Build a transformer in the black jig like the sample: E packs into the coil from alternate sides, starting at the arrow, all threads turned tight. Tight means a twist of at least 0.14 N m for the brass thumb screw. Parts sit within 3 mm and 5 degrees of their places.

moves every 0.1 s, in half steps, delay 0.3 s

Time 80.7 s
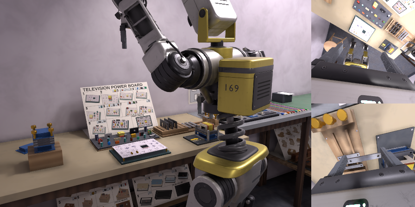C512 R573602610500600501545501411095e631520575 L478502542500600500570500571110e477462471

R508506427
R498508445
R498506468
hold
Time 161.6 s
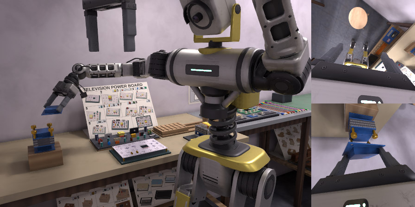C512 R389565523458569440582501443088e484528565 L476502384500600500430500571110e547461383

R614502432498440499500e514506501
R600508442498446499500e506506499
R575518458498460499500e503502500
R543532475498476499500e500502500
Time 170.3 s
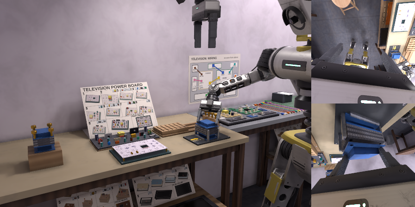C512 R566602579468569435590501457088e650538600 L538502459500600500482500598110e595462418

hold
R500502500500500500522
hold
R500502500
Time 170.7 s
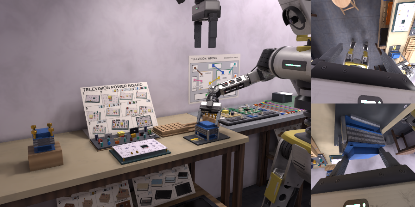C512 R566603579468569435590501457088e649538600 L538502459500600500482500598110e595462418

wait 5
R500502500
hold
hold
R500478500
R503454505503498500500e514486498
R519440531515484494500e506472505
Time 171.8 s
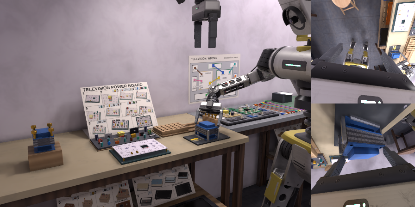C512 R566603579468568434590501457110e649538600 L538502458500600500482500598110e595462418

R536442560527468489500
R549464589538454487500
R559488609547444489500
R561500619553440491500e488470508
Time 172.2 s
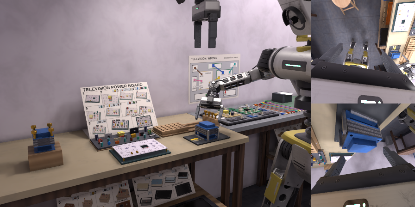C512 R568596582472572436592501461110e650535601 L538502458500600500482500598110e595462418

R560500620555440496460e497478503
R557500620554442503460e517482495
R552504617551444507460e529486490
R543512599542452508465e530492488
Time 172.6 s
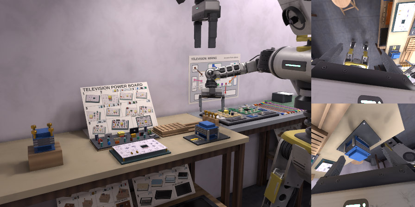C512 R579591603497591458600502498110e647526603 L538502459500600500482500598110e595462418

R531520574532462508500e528500487
R517534542519478505500
R505540517
R500528503
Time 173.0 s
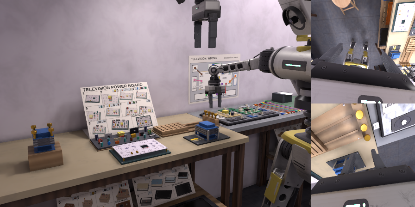C512 R589592627502600492593501536036e652524602 L538502458500600500482500598110e595462418

R500510500
hold
hold
R500516500
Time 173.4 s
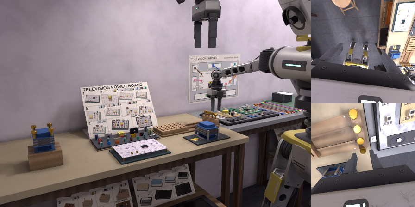C512 R591598632500600500589500545036e653525601 L538502459500600500482500598110e595462418

R500530500
R499536502499500502500
R500532500
R500518500e497510500
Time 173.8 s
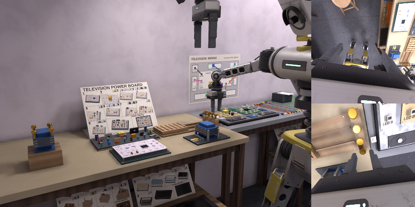C512 R591601632500600500589499545036e653525601 L538502458500600500482500598110e595462418

R500506500
hold
hold
R500500500500500500474
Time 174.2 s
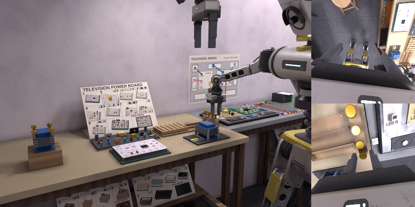C512 R591606632500600500589500545036e651526602 L538502459500600500482500598110e595462418

hold
hold
hold
hold
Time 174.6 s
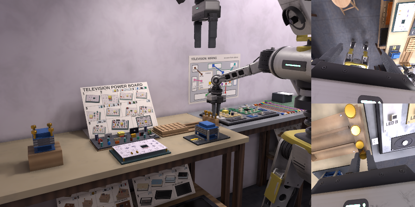C512 R591606632500600500589500545019e651527602 L538502459500600500482500598110e595462418

hold
R500474500
R500446500
R500416500e519486492
R497398495500496500500
R484414466500478500500
R472444433500456500500
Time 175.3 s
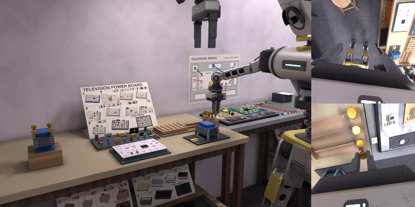C512 R591601632500600500589500545018e653525601 L538502459500600500482500598110e595462418

R459474408500438500500e496496502
R453492395500428500500e484500507
R451502389498426499500e472500513
R451504389498426499500e461500517
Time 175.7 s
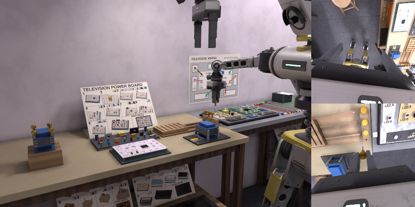C512 R588583625499600500581500559018e655521600 L538502459500600500482500598110e595462418

R450502390500426500500e448498520
R451502391500426500500e438494522
R453502390500426500500e424496521
R454502391498428499500e412500519
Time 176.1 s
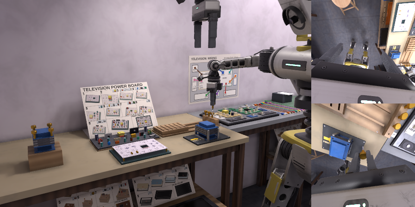C512 R578583602500600500540500592018e650521603 L538502459500600500482500598110e595462418

R457506401497434500500e412500514
R463514419499444502500
R476528453499464502500
R493538484500486500500
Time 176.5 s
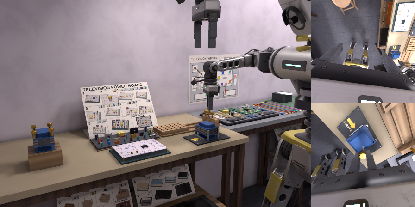C512 R569583579500600501486499599018e635520607 L538502459500600500482500598110e595462418

R502526501500498500500
hold
hold
R499500502
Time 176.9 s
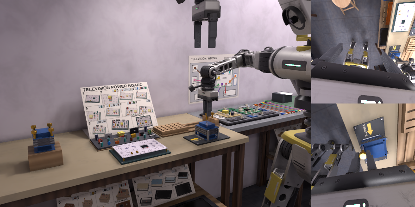C512 R564589567500600500459500591018e622520608 L538502459500600500482500598110e595462418

hold
R499504502
R499508502
R499512502
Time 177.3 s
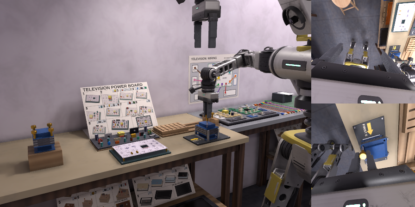C512 R564590568500600500459500591018e622520607 L538502459500600500482500598110e595462418

R500512500
R500512500
R500512500
R500510500
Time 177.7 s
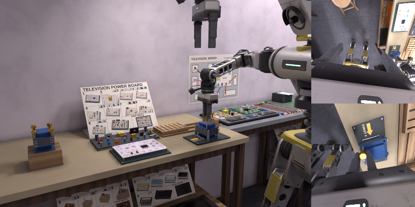C512 R564591568500600500460500591018e622519607 L538502459500600500482500598110e595462418

R501510498
R500512500
R500512500
R500512500
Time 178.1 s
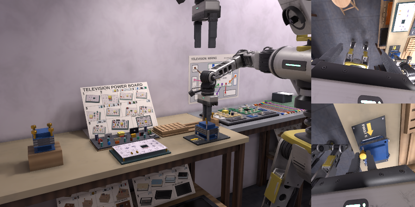C512 R564594568500600500459500591018e621519607 L538502459500600500482500598110e595462418

R500510500
R500510500
R500512500
R500512500
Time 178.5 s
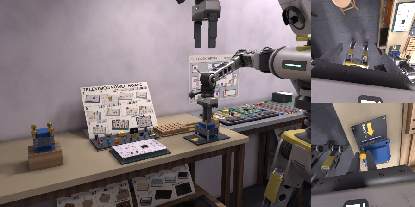C512 R564597568500600500460500591018e620519607 L538502459500600500482500598110e595462418

R500510500
R501506498
hold
hold
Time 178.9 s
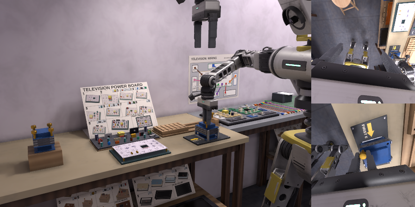C512 R564599568500600500460500591018e619519607 L538502459500600500482500598110e595462418

R498500499500550500500
R498500499499600502500
R500500500499620502500e506504499
R500500500500622500500
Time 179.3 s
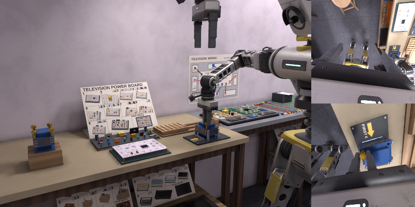C512 R564600568500600501460500591018e619519607 L538502459500600500482500598110e595462418

R500500500500624500500
R500500500500624500500
R500500500500624500500e503506500 Le500498500
R500500500502624501500
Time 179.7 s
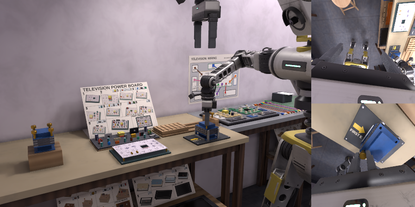C512 R564600568500600500537500593018e619520607 L538503458500600500482500598110e595462418

R500500500502624501500
R500500500500622500500
R500500500499622502500
R500500500499624502500e506506499 Le500498500
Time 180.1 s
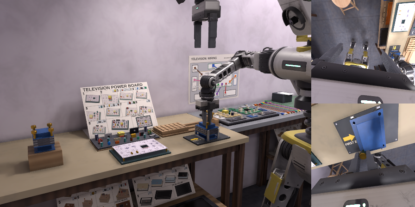C512 R564600568500600500596500529018e619520607 L538502459500600500482500598110e595462418

R500500500500624500500
R502500501500624500500
R502500501502624501500
R502500501500624500500
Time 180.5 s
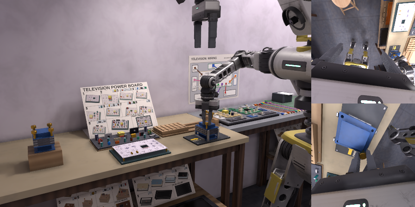C512 R564600568500600500575500434018e619521607 L538502459500600500482500598110e595462418

R500498500500624500500e504506498
R500498500500624500500
R501498498500624500500
R501498498500624500500
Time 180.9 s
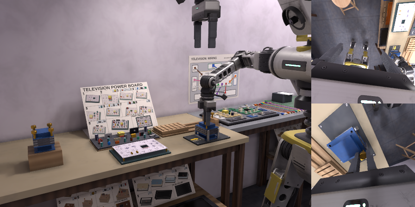C512 R564600568500600500507500400018e619520607 L538502459500600500482500598110e595462418

R501498498500622500500e504506498
R501498498500622500500
R501498498500624500500
R501498498500624500500
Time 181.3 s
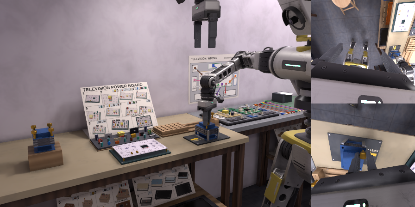C512 R564600568500600500419500442018e620521607 L538502459500600500482500598110e595462418

R501498498500624500500
R500498500500616500500e501504498
R498498499500574500500
hold
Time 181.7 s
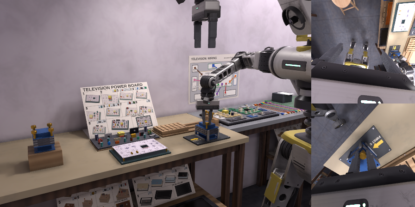C512 R564600568500600500401500516018e620522607 L538502459500600500482500598110e595462418

hold
hold
R500498500500502500510
hold
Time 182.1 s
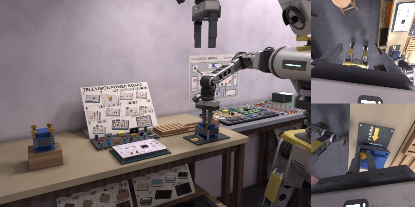C512 R564600568500600500424500565018e620522607 L538502459500600500482500598110e595462418

R500500500500500500500
hold
R500500500500472500500
R500500500500426500500
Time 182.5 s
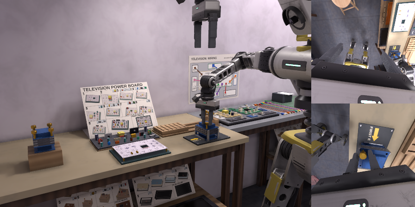C512 R564599568500600500425500566028e620522607 L538502458500600500482500598110e595462418

R500500500500390500500
R500500500500378500500e498500499
R500500500500376500500
R500500500500376500500
